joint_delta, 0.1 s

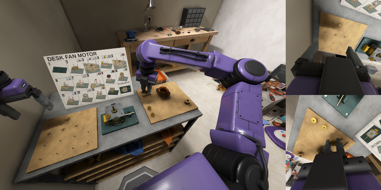R joints 125 50 73 106 -27 -116 -40, 463 -197 118, 0 0 -100, 73 68 0, 21. L joints 170 13 6 97 12 -89 34, 478 269 178, 0 0 -100, 0 -100 0, 94. Torso joints 610. Base. Head -23 46. Camera 124 -32 477, 64 -27 -72, -39 -92 0

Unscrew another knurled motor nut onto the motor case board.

R476517438546399613711479 L500500500501499501500500 B500500500
